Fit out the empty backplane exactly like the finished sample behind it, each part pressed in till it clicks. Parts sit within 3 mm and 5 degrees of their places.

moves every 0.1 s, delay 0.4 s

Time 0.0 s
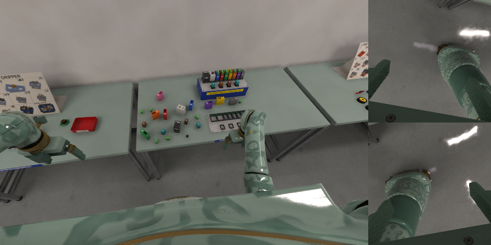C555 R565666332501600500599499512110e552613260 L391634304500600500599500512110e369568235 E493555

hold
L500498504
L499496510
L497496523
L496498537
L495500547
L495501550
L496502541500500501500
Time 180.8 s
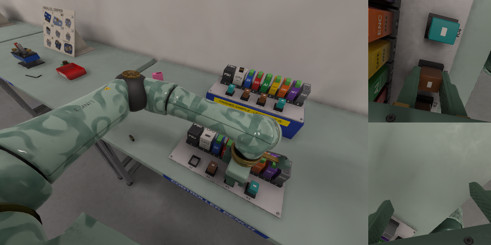C547 R644560273500600500539500408110e633527206 L537613301500600500449500414027e470551326 E522547

L499491500
L499481500
L499469500
L490466506500501500500
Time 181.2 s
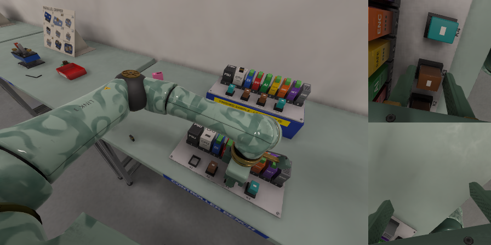C547 R644560273500600500539500408110e633527206 L537613301499600500449500414040e470551326 E522547

L474471517500504500500
L461480525500507501500e458492511
L455489528500508501500
L453495529500508501505
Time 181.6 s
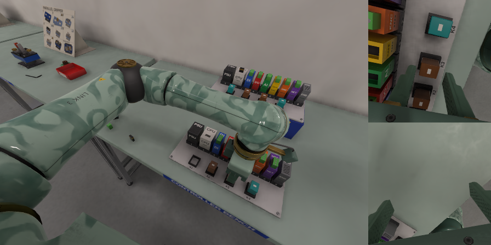C547 R644560273500600500539500408110e633527206 L536603301500600500449500414040e469545326 E522547

L453499530500508500500
L453500530500508500500
L452501530500508501500
L452500529500509501500
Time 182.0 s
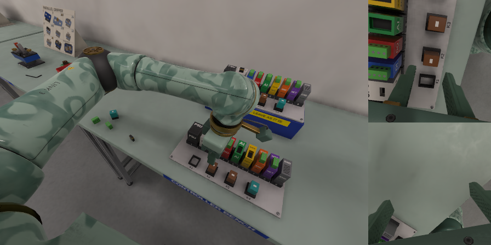C547 R644560273500600500539500408110e633527206 L520596311500600501441500419040e454540330 E522547

L453501529500509501500
L453501529500508501505
L453501529500508500500
L453501529500508500500
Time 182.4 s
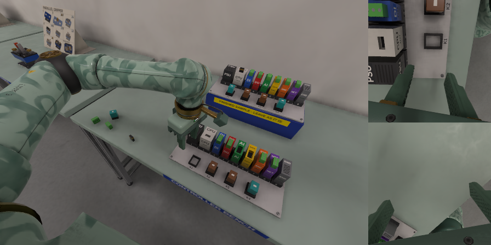C547 R644560273500600500539500408110e633527206 L501596324500600500432500427045e431542330 E522547

L453500530500508501500
L454500529500508501500
L454500529500508500500
L453500529501508500500
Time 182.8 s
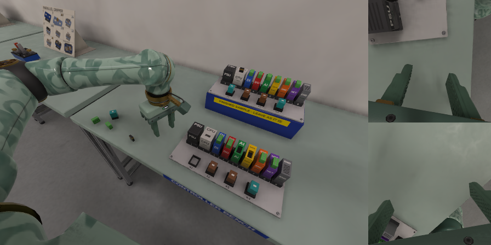C547 R644560273500600500539500408110e633527206 L481596336501600500423500436050e412544324 E522547

L453500529501508500500
L454501529500508501500
L454501529500508501500
L454502529501508500500
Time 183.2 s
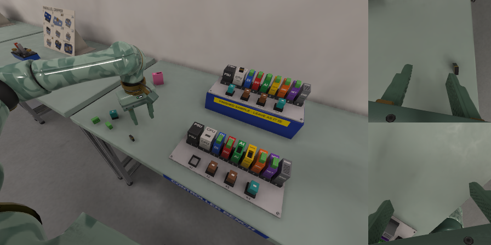C547 R644560273500600500539500408110e633527206 L461596349500600500416500446050e398545316 E522547

L454505528501508500500
L456510527500508501500
L461517525500507501500
L473520518501505500500
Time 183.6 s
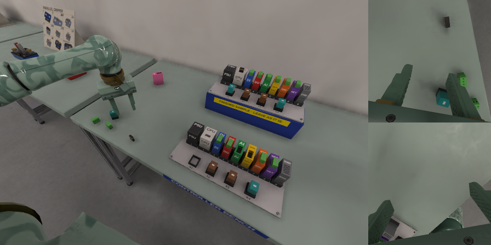C547 R644560273500600500539500408110e633527206 L442597361500600499410500456050e391545311 E522547

L487517508
L497511502
L500505500
hold
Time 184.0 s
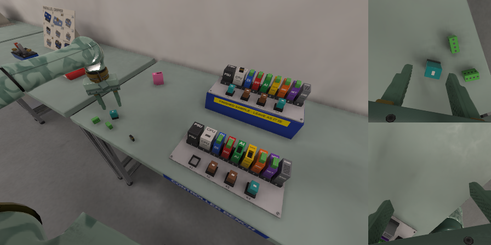C547 R644560273500600500539500408110e633527206 L424602372500600499406500466050e389547309 E522547

hold
hold
L501506499
L501512499
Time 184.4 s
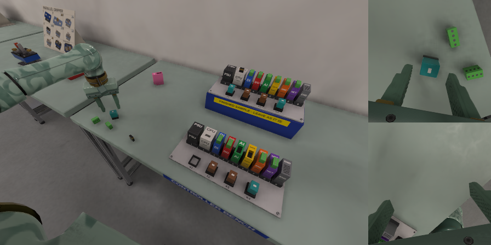C547 R644560273500600500539500408110e633527206 L422606373500600500405500467050e390549309 E522547

L501516499
L500515500
L500513500
L499510500
L500506499
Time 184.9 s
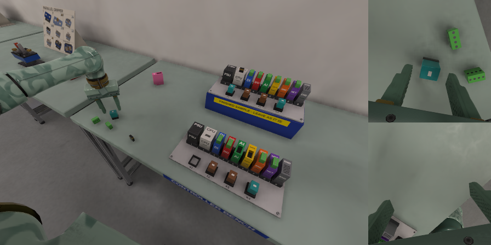C547 R644560273500600500539500408110e633527206 L423609373500600500406500467050e390550309 E522547

hold
hold
L500499500500499500460
L500499500500499500460
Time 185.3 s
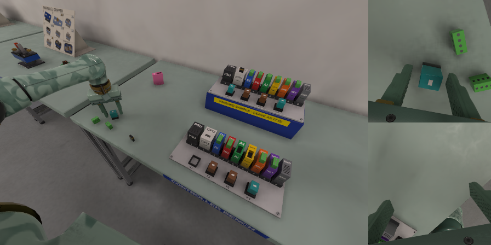C547 R644560273500600500539500408110e633527206 L423615373500600500406500467050e390552309 E522547

L500500500500500500460
L500500499500500500490
L500499499500500500490
L499494500500500500490
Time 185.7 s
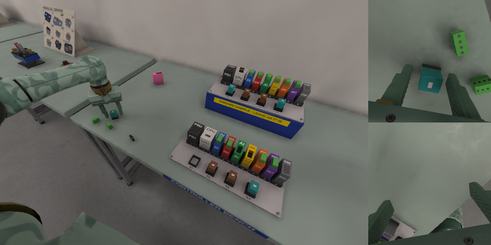C547 R644560273500600500539500408110e633527206 L423615373500600500406500467045e390552309 E522547

L500486500
L502473498
L506462496500499500500
L516458490500496500500
